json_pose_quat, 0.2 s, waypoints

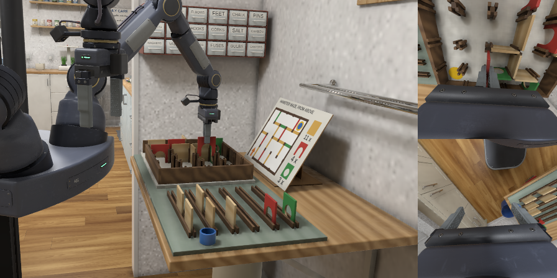R 321 -229 1124, 0 0 -100, 0 100 0, 110. L 354 541 911, 0 0 -100, -47 88 0, 5. Base. Camera 676 -943 1265, -20 95 -22, 98 22 4
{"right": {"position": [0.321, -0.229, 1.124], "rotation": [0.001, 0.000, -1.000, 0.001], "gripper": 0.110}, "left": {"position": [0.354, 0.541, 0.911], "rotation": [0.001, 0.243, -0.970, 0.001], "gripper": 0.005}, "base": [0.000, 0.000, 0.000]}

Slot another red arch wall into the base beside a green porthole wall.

{"left": {"position": [0.354, 0.541, 0.886], "rotation": [0.000, 0.243, -0.970, 0.001], "gripper": 0.000}}
